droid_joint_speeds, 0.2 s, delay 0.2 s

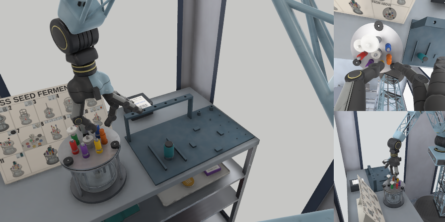R joints -35 33 4 102 -6 45 108, 580 405 254, 1 -3 -100, 43 -90 3, 24, tips 0 -25 176, 30 122 159, 0 23 178, -30 125 157. Torso joints 646. Camera 2 285 690, 81 -12 -58, -16 -99 -1

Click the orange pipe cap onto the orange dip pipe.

[0.00, 0.00, 0.00, 0.00, 0.00, 0.00, 0.00, 0.93, 0.000, 0.012, 0.000, 0.000, -0.005, 0.004, 0.000, -0.012, 0.000, 0.000, 0.000, 0.000, 0.000]
